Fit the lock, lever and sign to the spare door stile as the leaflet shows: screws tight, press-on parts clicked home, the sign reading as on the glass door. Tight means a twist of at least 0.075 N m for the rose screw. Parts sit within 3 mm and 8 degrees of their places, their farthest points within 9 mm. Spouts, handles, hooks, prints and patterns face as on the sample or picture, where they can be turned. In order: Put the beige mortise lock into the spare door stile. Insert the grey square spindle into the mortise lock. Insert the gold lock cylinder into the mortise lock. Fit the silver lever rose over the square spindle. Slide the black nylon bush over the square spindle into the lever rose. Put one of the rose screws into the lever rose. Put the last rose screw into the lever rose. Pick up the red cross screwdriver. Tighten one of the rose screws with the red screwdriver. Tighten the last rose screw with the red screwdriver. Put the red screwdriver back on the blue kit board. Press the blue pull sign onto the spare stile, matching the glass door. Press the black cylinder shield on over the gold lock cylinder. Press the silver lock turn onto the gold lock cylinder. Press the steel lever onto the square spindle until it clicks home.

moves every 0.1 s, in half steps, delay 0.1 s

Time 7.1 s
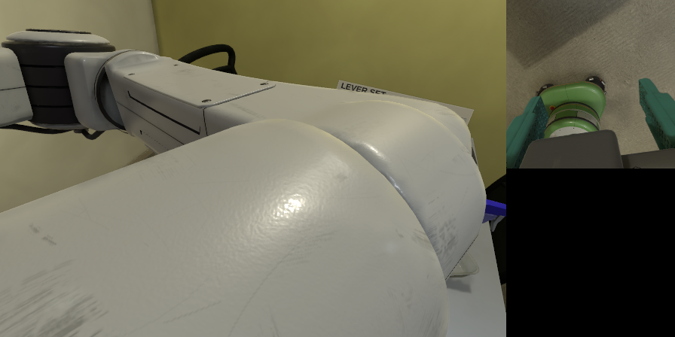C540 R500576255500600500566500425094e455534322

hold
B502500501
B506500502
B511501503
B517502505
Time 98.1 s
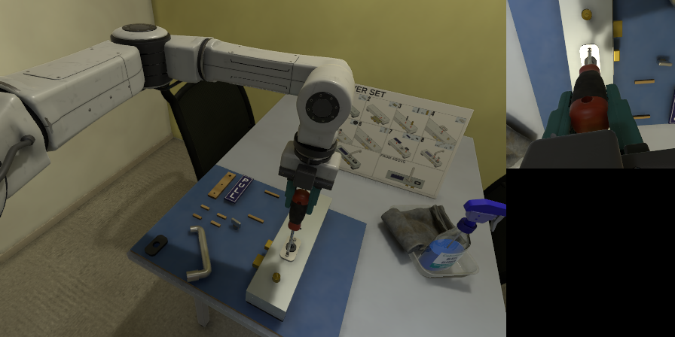C540 R532604342500600500417500556032e457546376

R502506496500622500500
R502506496500622500500e502498500
R500506496500614500500
R500506498500572500500
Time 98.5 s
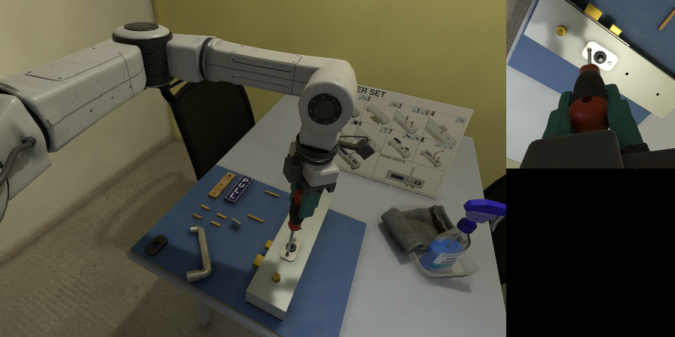C540 R532604341500600500491500600032e458545376

R500506500500528500500
hold
hold
R498496500
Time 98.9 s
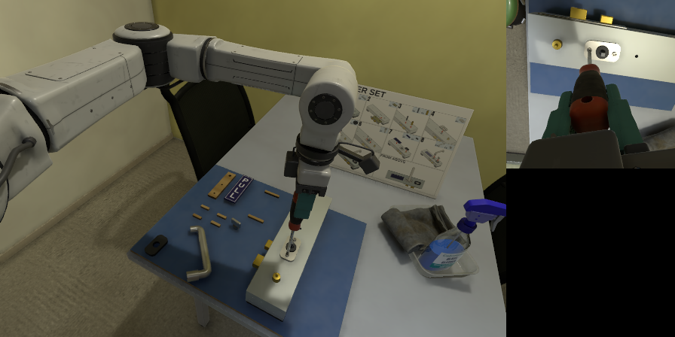C540 R532604341500600499513501599032e458545376

R498488500502492500500
R500486502502450500500e502486500
R500492502500406500500e500490500
R498498504500384500500e496500500
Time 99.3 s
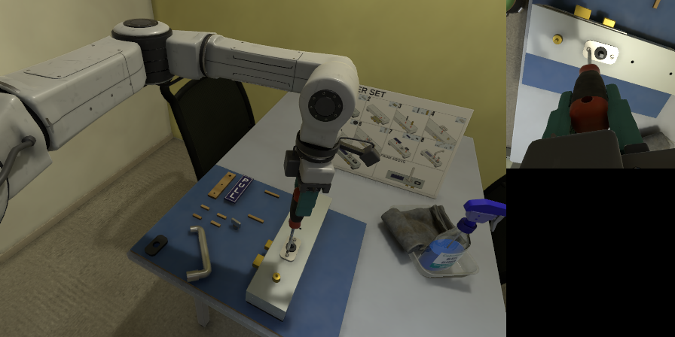C540 R532602341500600500467500595032e458544376

R498500504500380500500e494500502
R498498502500378500500
R496498502500378500500e494498502
R494498502500378500500
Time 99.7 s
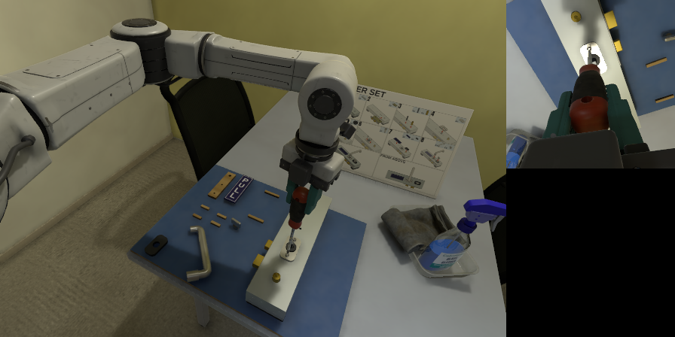C540 R532602342500600500410500544032e457544376

R494498500500378500500e494498502
R496500498500378500500
R496500498500380500500e496496502
R496498498500380500500
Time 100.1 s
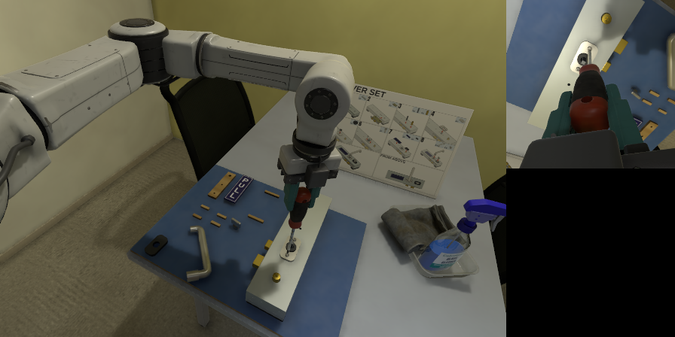C540 R531602342500600500415500448032e456544377

R496498496500378500500
R496498494498378500500e500500500
R496498494498378500500
R500498496500378500500e502496500
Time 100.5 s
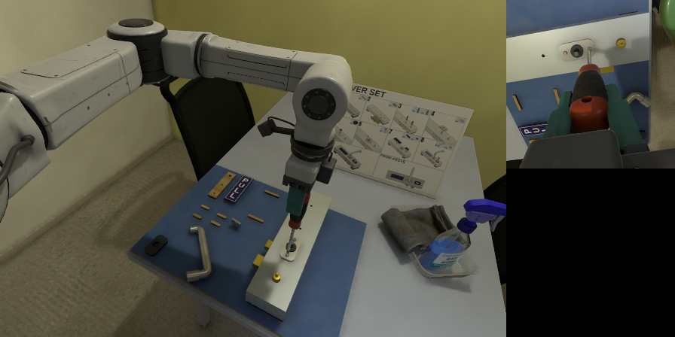C540 R530602341500600500477500403032e455544377

R502500496500378500500
R502498494500378500500e504498500
R502498494500378500500
R504498496500378500500e504498500
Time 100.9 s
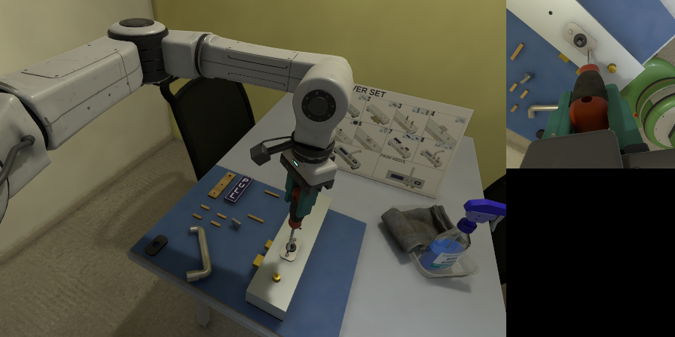C540 R530602340500600500562500422032e456544377

R504500498498378500500
R504500498500380500500e504498500
R504500498500388500500
R502506500500428500500
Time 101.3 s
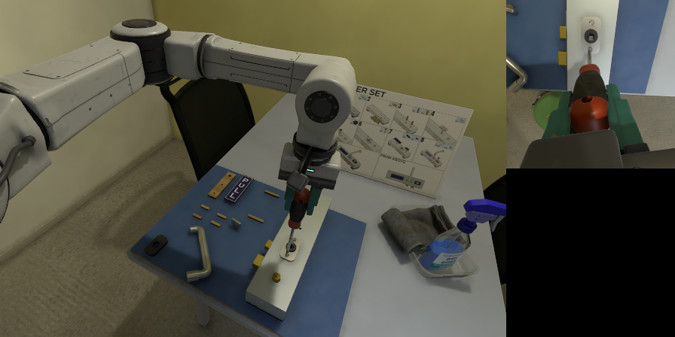C540 R531602339500600500600500497032e457544376

R500516500500480500500
R498512500500544500500e498506500
R496508500502596500500e498500500
R494506502500618500500e498496500
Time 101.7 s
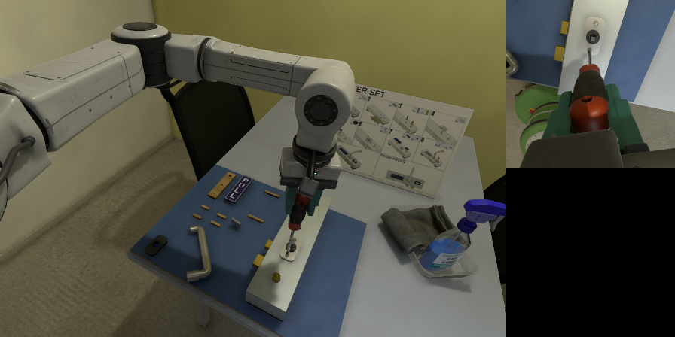C540 R531604339500600500593500464032e457545376

R494506502500622500500
R496506504502624500500e498498500
R496506504502624500500
R498506506500624500500
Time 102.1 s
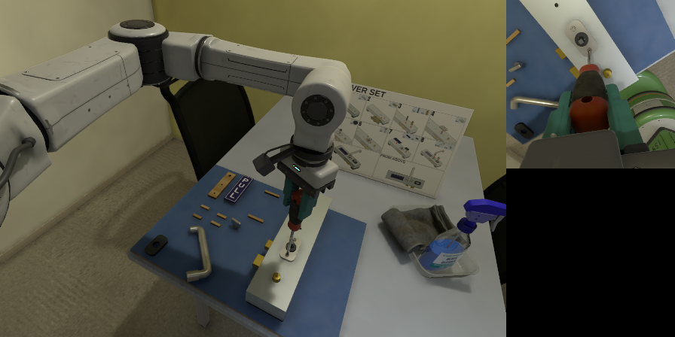C540 R530604340500600500541500409032e456545377

R498506506500624500500e498500500
R500506504502624500500
R500506504502624500500e500498500
R502506504500624500500
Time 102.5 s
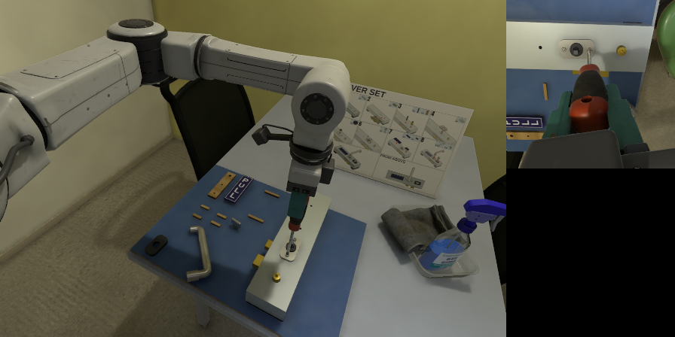C540 R530604341500600500454500411032e456544377

R502506504500622500500e500502500
R504506502502622500500
R504506502502624500500e504496500
R504506502500624500500
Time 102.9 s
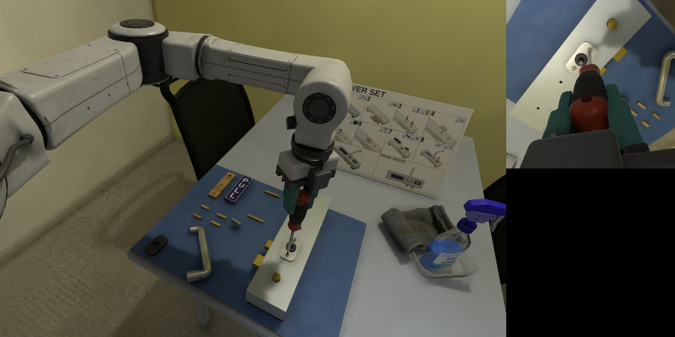C540 R531604342500600500402500481032e456544377

R504506502500624500500e502500500
R504506500500624500500
R504506498502624500500e504500500
R502506496502624500500
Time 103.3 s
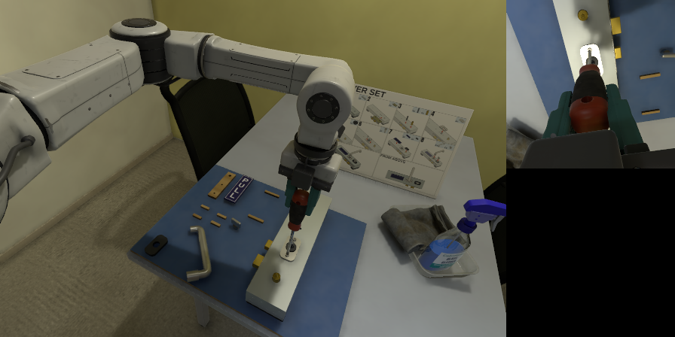C540 R532604341500600500432500573032e457544376

R502506496500624500500e502502500
R502506496500624500500
R500504496500614500500e502498500
R500496496500574500500
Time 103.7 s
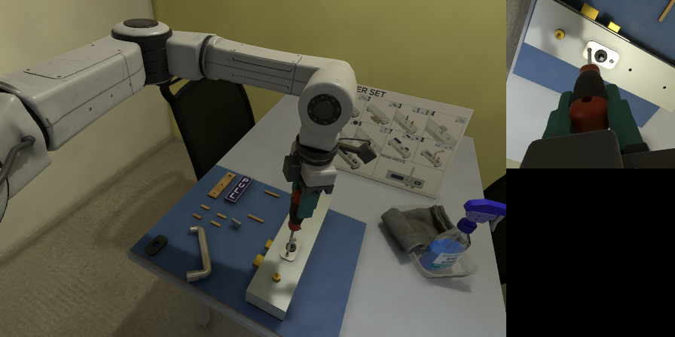C540 R532604341500600500501500600032e458544376

R500488500500522500500
R500488502500456500500
R498494504500406500500e498496500
R498498504500384500500
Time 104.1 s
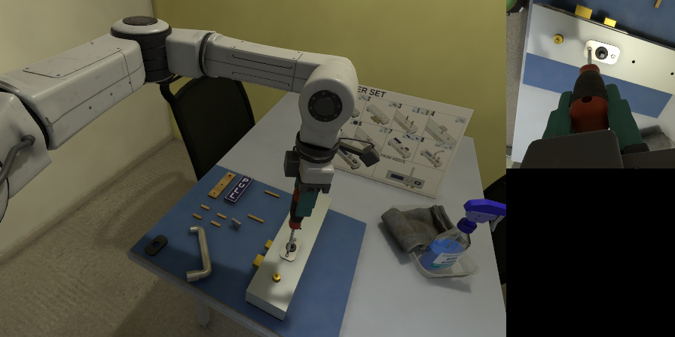C540 R532602341500600500468500595032e457543376

R498498504500378500500e498496500
R496498502500378500500
R496498502500378500500
R496500502500378500500
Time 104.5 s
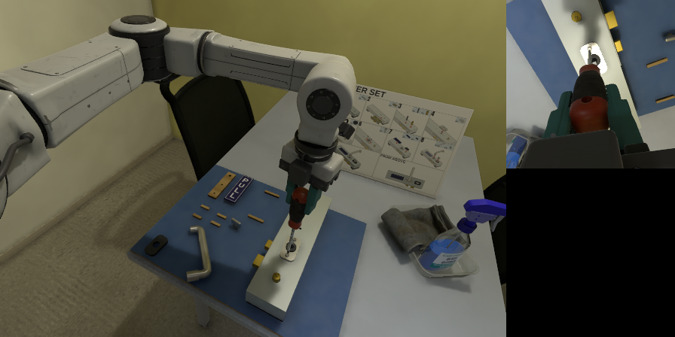C540 R532602342500600500410500544032e457543377

R494498502500378502500
R494498498500380500500
R496498498500380500500
R496498498500378500500
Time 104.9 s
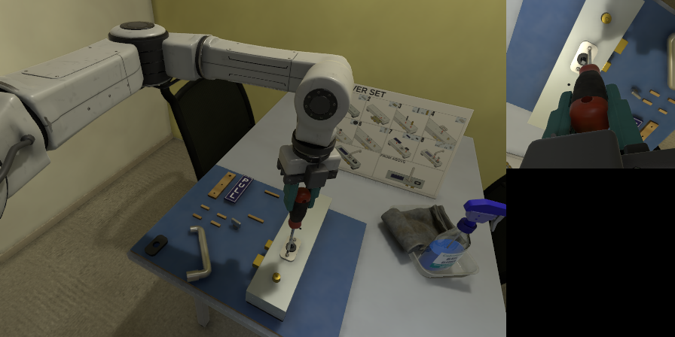C540 R531602342500600500410500457032e456546377

R496498496500378500500
R498500494500378500500
R498500494498378500500
R500498494498378500500
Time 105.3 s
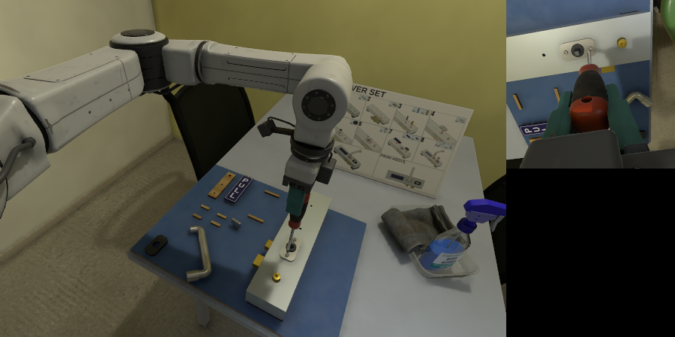C540 R530602341500600500477500403032e456549377

R500498496500378500500
R502498496500380500500
R502500494500380500500
R502500496500378500500
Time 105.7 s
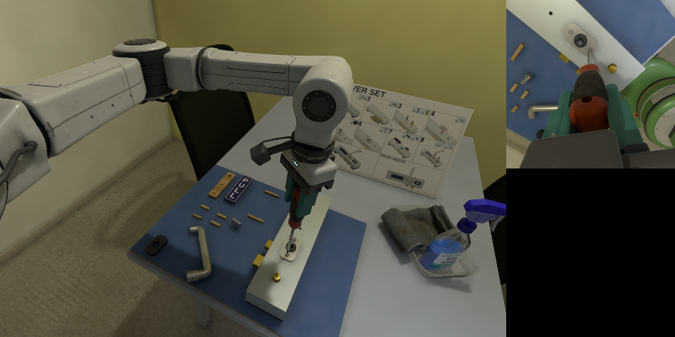C540 R530602340500600500562500421032e457553376

R504498496500378500500
R506498498500378500500
R506500498500386500500
R502508500500428498500e497400508
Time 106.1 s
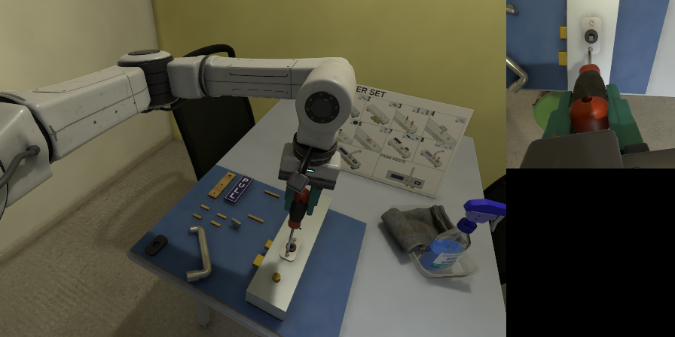C540 R531603339500600499600500504032e458557375

R500516500500482498500
R496510502500544500500
R496508502500594500500
R494506502500618500500
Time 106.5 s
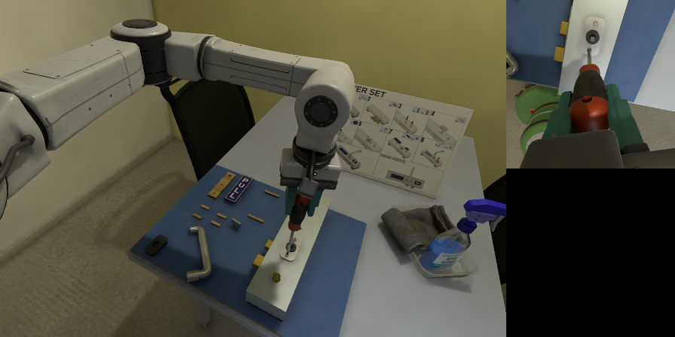C540 R531604339500600499593500464032e457545376

R494506502502622500500
R496506504502624500500
R496506506502616500500
R498506504500574500500
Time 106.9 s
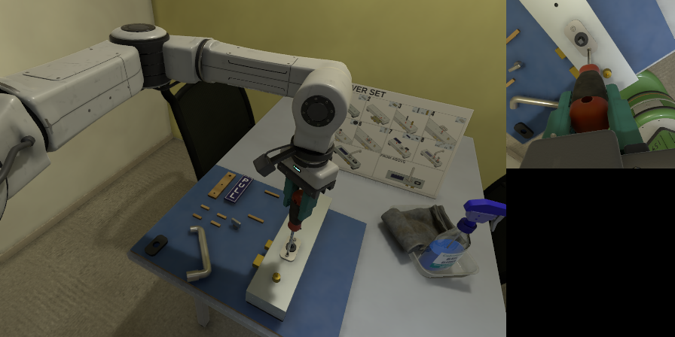C540 R530604340500600499543499410032e456546377

hold
R500506500502506500500
hold
R498506502500502500500
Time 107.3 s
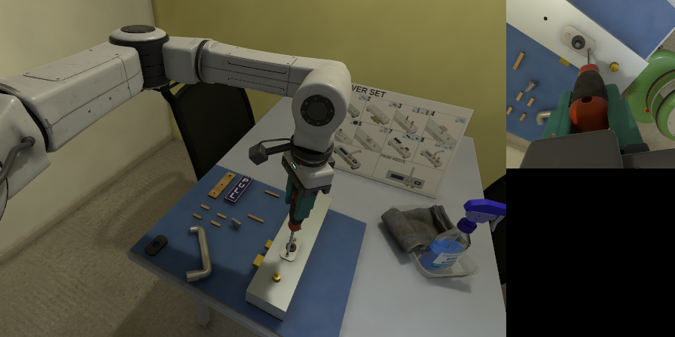C540 R530604340500600500532500405032e456547377

hold
hold
R500506502502552500500
R500506504502602500500
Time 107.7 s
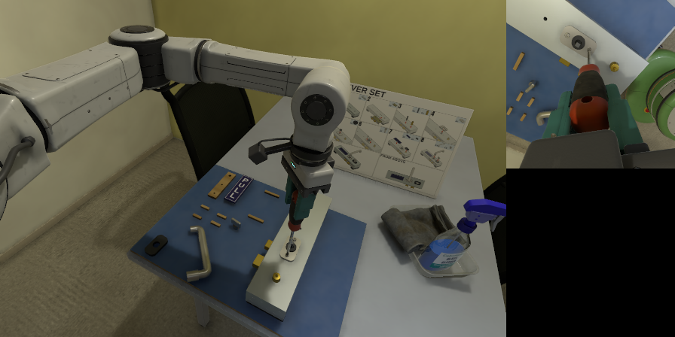C540 R530604340500600500518500402032e456547377

R500506506502620500500
R500506506500622500500
R502506506500624500500
R502506504502624500500
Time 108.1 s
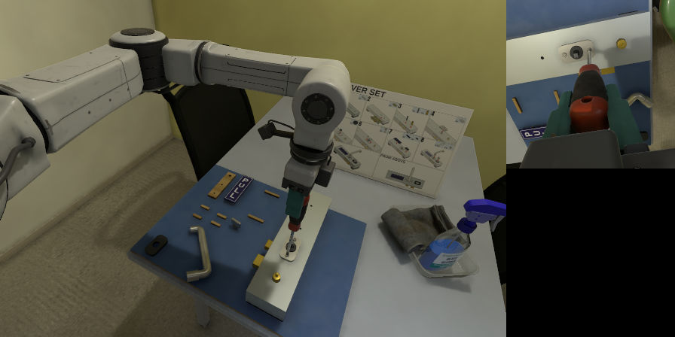C540 R530604341500600499427499431032e456548377

R504506504502624500500
R504506504500624500500
R504506502500624500500
R504506500502624498500
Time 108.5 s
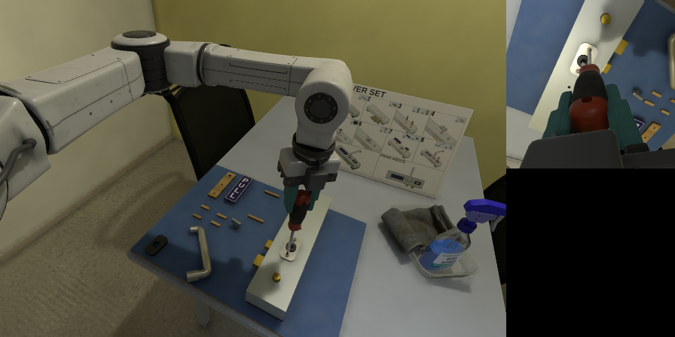C540 R531604342500600500401500514032e456549376

R504506498502624498500e504452502
R504508498500624500500
R504508498500624500500e506482500
R502508496500624500500e504502500
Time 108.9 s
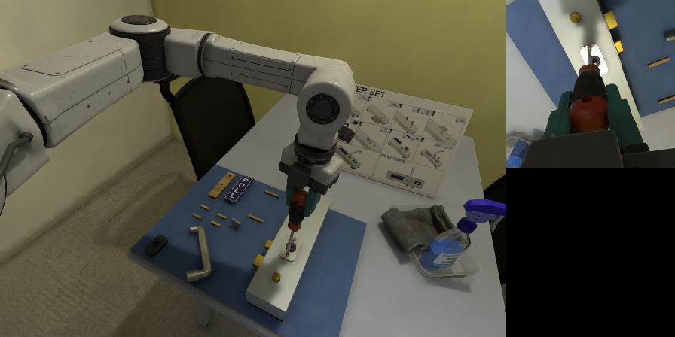C540 R532604341500600500440500580032e457542376

R500508496500624500500e500504500
R500508494502616500500e502504500
R500508496500574500500e502504502
R500508500500530500500
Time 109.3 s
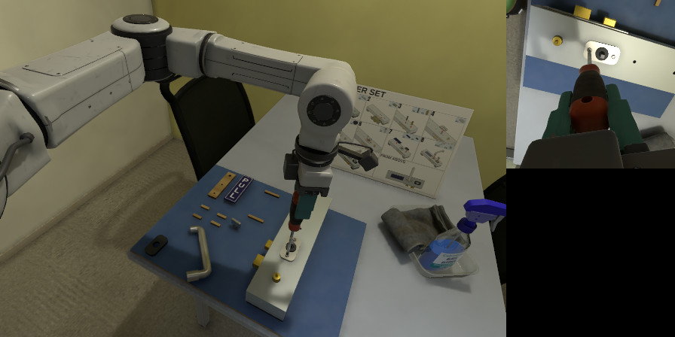C540 R532604340500600500512500599032e458542376

hold
hold
R498498500
R498490500500492500500
R500488502500450500500
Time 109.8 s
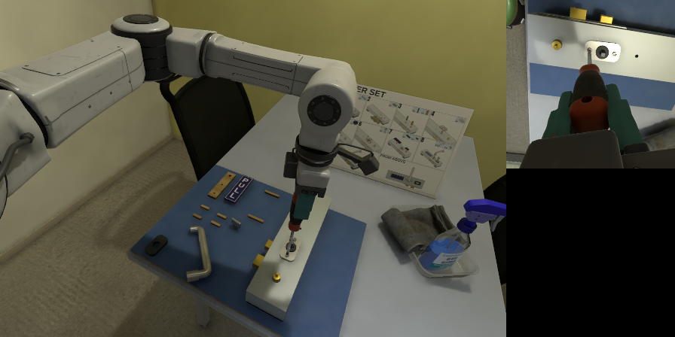C540 R532604340500600500513500599032e457542376

R500492504500406502500e500490500
R498498504500384500500e498490500
R498498504500378500500
R496498504500378500500e498500500
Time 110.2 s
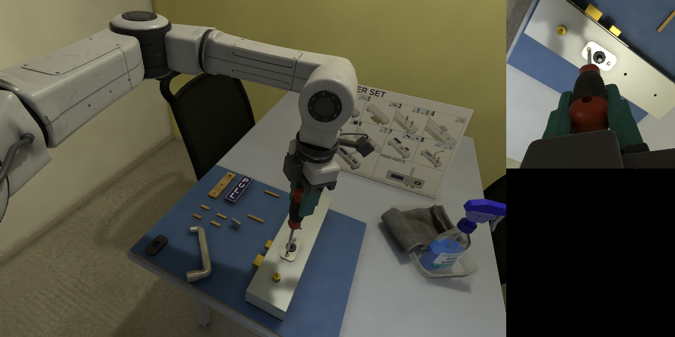C540 R532603341500600500438500578032e457541376

R496498502500378500500e498496500
R496498500500380500500e498494500
R494500500500380500500
R494500500500378500500e496492500
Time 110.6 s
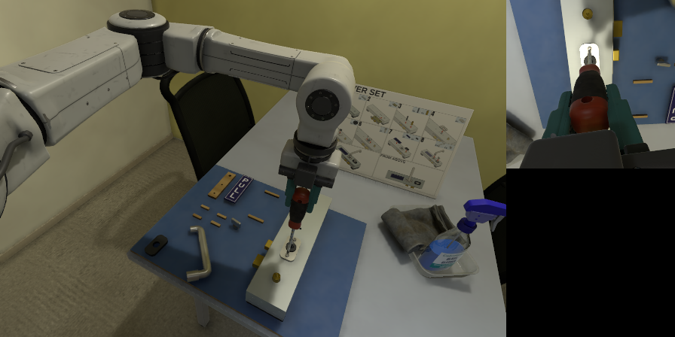C540 R531603342500600500401500512032e456541377

R496498498500378500500
R496498498500378500500
R496498496500378500500e500498500
R496498496498378500500e498492500
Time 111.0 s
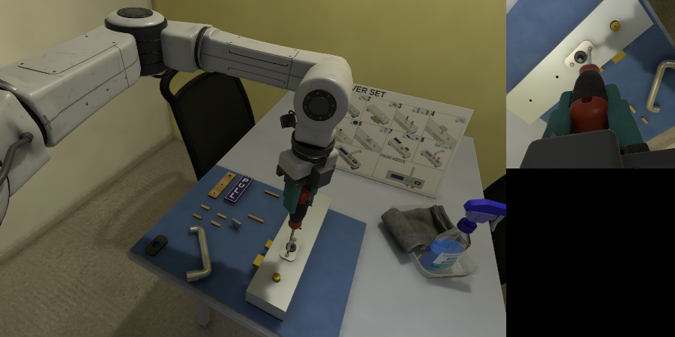C540 R530603342500600500429500430032e456540377

R498498494498378500500
R500500496500378500500e500494500
R502498494500380500500
R502498494500380500500e506490498
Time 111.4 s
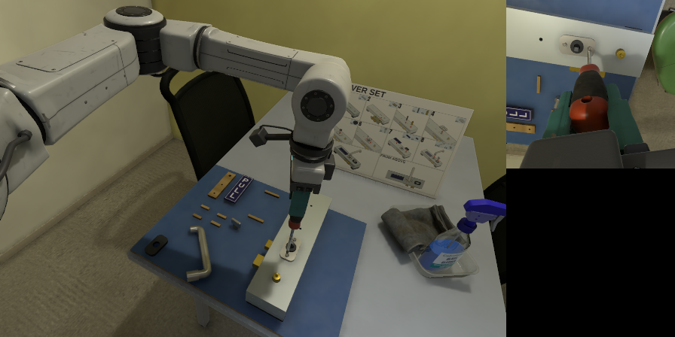C540 R530603341500600500511500401032e456539377

R502498496500378500500
R502498496500378500500e502496500
R504498496498378500500e502496500
R504500498498378500500
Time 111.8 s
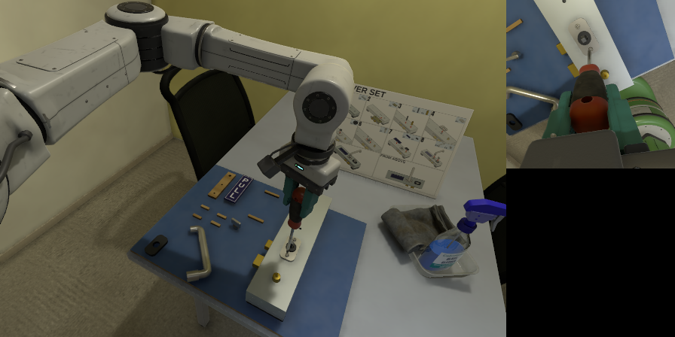C540 R530602340500600500590500456032e457538376

R504502500500386500500e506494498
R504508500502428500500
R502514498500482500500
R498512500500544498500
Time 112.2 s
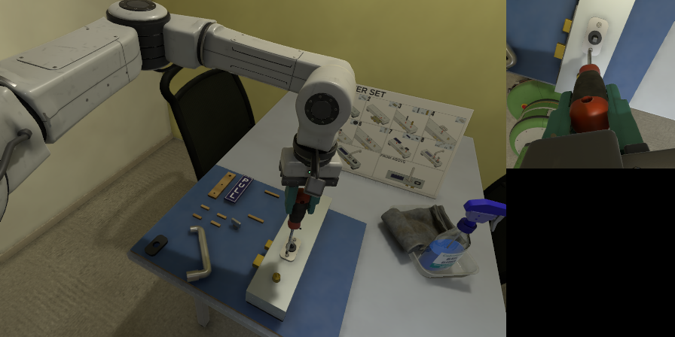C540 R531603340499600500600501508032e458537376

R496514500500592498500e492512503
R496514500500612500500e494510502
R496514502500618500500e494512502
R496514504498620500500e492510503
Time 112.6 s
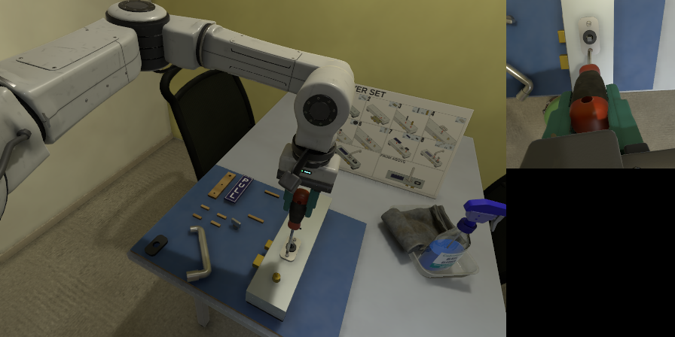C540 R530603340500600501579500438032e457538376

R496514504498620500500e492514503
R496514504500618500500e492512503
R496514504500618500500e494514502
R498514504500620500500e500514500
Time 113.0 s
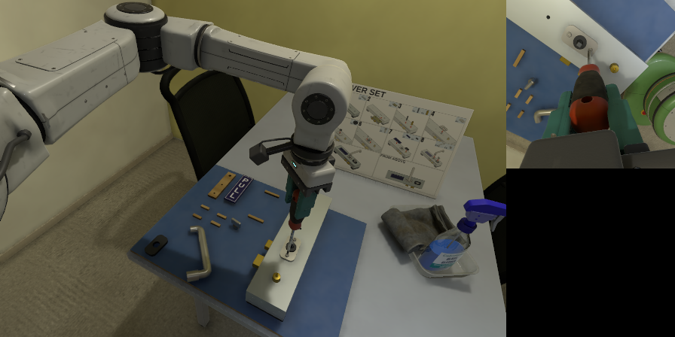C540 R530603341500600500515500401032e456539377

R500514504500620500500e500512500
R502514504500620500500e500510500
R502514504498612500500e500512500
R500514502498572500500
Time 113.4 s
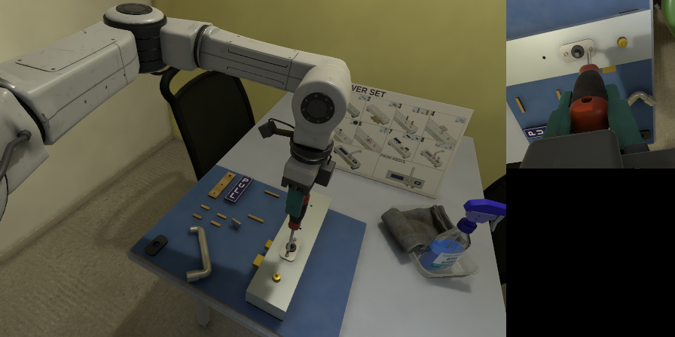C540 R530603342500600500435500424032e456539377

hold
R500510500502506500500
hold
R500510502500510500500
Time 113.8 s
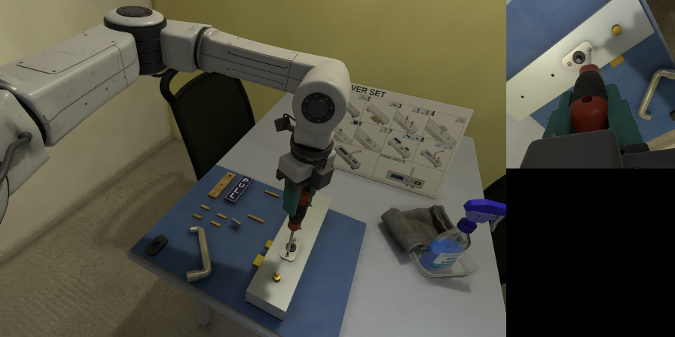C540 R531604341500600500421500439032e456539377

R500510502500544500500
R502510502502584500500e502506500
R502510502502604500500e502504500
R502510502500608500500e502508500
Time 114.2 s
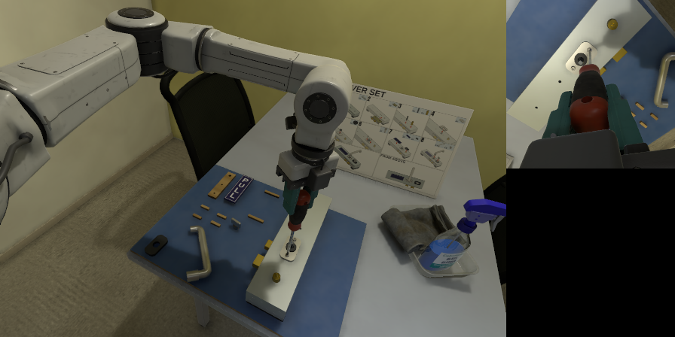C540 R531604342500600500403500475032e456540377

R502508502500608500500e502508500
R504508500500608500500e502504500
R502508498500610500500e502506500
R502508498502612500500e502504500
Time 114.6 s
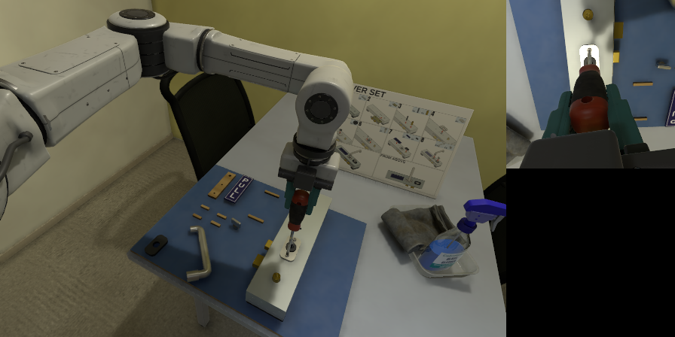C540 R532604342500600499413500549032e457541376

R502508496502612500500e504508500
R502508496500612500500
R502508496500614500500e506504498
R500508496500608500500e506502498
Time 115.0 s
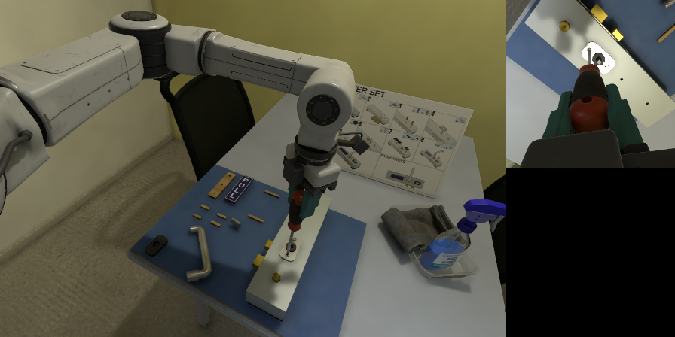C540 R532604341500600500482500598032e458541376

R500508496500572500500e504504502
hold
hold
R498508500500510500500
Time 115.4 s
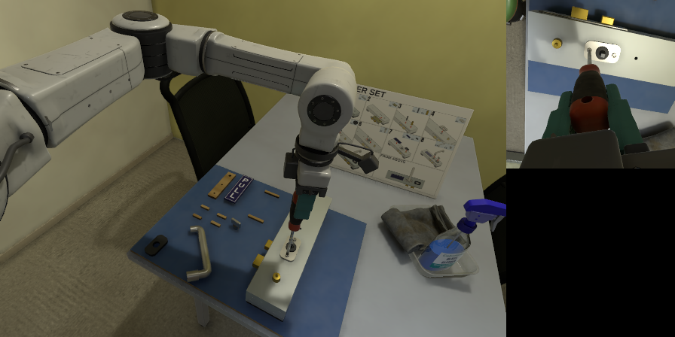C540 R532604341500600500509500600032e458541376

hold
R498508500500508500500
R500506500502498500500
R500500500502488500500
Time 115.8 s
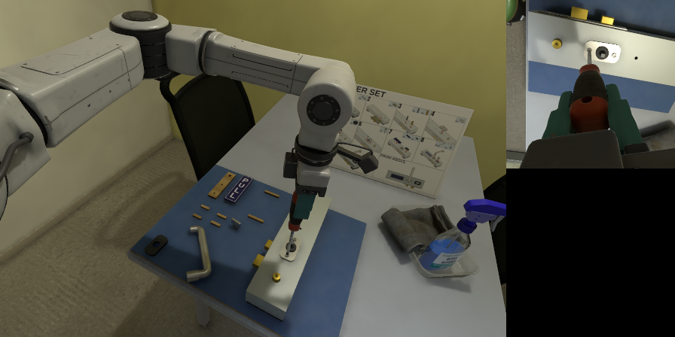C540 R532604341500600499509501600032e458541376

R500482500500486500500
R500462502500484500500
R500456504500458500500e500470498
R501466508500428500500e498470498
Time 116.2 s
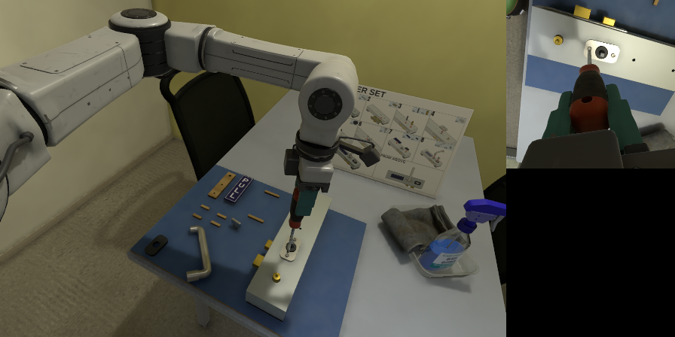C540 R532599341500600500496500600032e457538376

R501480510500406500500e500480498
R501492510500392500500e496488500
R501500510500388500500e498496500
R501502510500386500500e496492500
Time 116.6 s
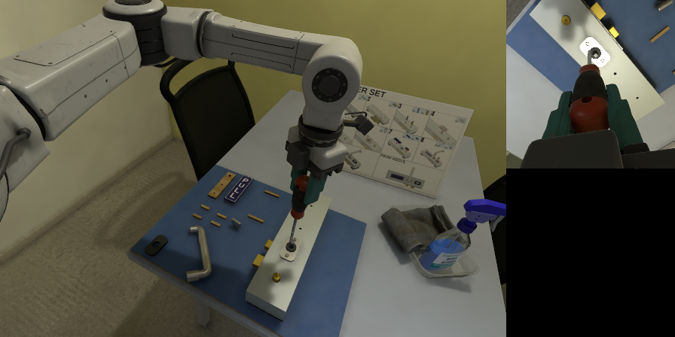C540 R533596343500600500424500565032e457535376

R499500508500386500500e496492500
R499498508500386500500e494488500
R501498508500386500500e496490500
R500500506500386500500e496490500
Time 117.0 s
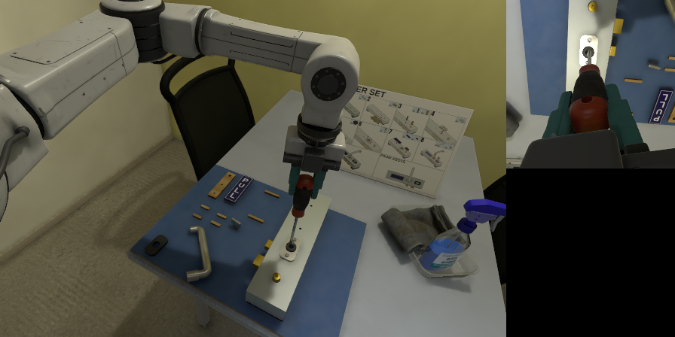C540 R533596345500600500401500487032e456533376

R498500504500388500500
R498500504498388500500e500490498
R500500502498386500500
R502498502500386500500e502486498
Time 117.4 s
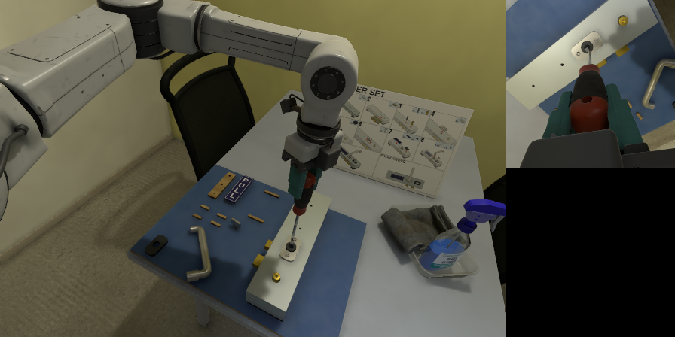C540 R532596346500600500443500418032e455531376

R502498502500386500500
R504500502500386500500e502486498
R504500502498386500500
R506498502500388500500e506482496
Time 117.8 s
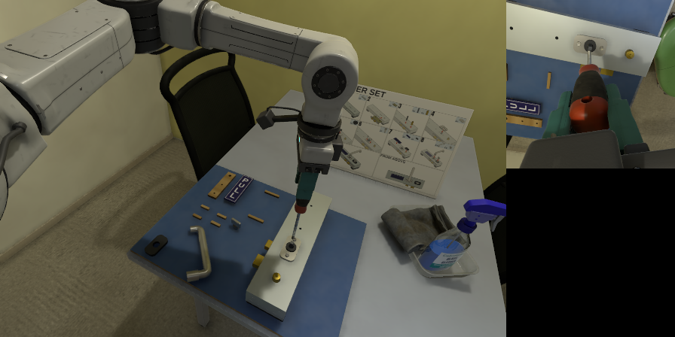C540 R533597347500600500513500401032e456529375

R506500504500388500500
R506500504500386500500e504482496
R506500506498386500500
R508498505500386500500e510482493
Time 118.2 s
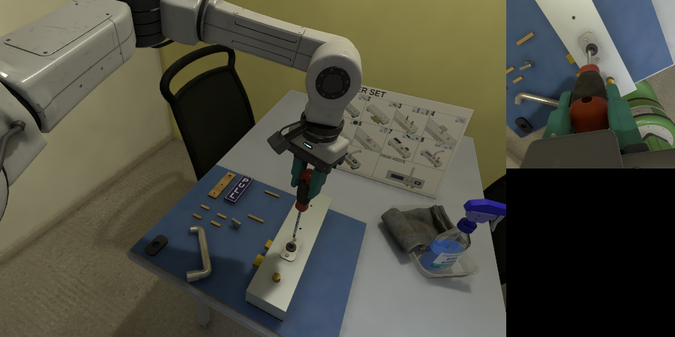C540 R534597348500600500588500453032e457525375

R508498505500386500500e508480493
R508498505500386500500e508482493
R507500510500388500500e504486496
R509500509500388500500e508482493
